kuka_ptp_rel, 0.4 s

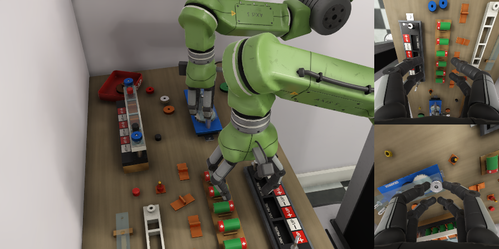R joints -9 -6 22 89 132 132 71, 440 -138 88, -1 0 -100, 33 94 0, 21, tips 18 -19 146, 18 18 147, -18 8 146, -18 -8 146. L joints -5 -22 50 82 125 142 -50, 426 165 150, 0 0 -100, 100 0 0, 55, tips 18 36 146, 18 -36 146, -18 -36 147, -18 36 146. Torso joints 834. Base. Camera 587 585 683, -11 -74 -66, -98 17 -3

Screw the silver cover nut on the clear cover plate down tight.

R: PTP_REL {A1 -0.02, A2 -0.04, A3 0.02, A4 0.05, A5 -0.02, A6 0.01, A7 0.01}
R: GRIP(34.3)
R: SET_thumb({thumb_x -0.2, thumb_y -8.6, thumb_z 0.3})
R: SET_index({index_x 0.0, index_y 7.2, index_z 0.2})
R: SET_middle({middle_x 0.0, middle_y 11.9, middle_z 0.2})
R: SET_ring({ring_x 0.0, ring_y -11.9, ring_z 0.2})
L: PTP_REL {A1 0.01, A2 -0.05, A3 0.02, A4 0.05, A5 0.00, A6 0.00, A7 -0.01}
L: GRIP(55.9)
